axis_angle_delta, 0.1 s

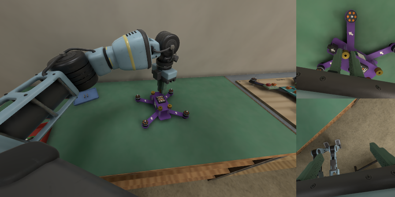R 366 -339 205, 0 0 -100, 0 -100 0, 110. L 605 90 77, 0 -1 -100, -61 -79 1, 17. Base. Head 19 44. Camera 217 27 385, 68 24 -69, 33 -95 0

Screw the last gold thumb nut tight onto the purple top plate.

left position: 0.0 0.0 0.0; rotation: -0.17 -0.41 -0.89 0.1; gripper: 3.2
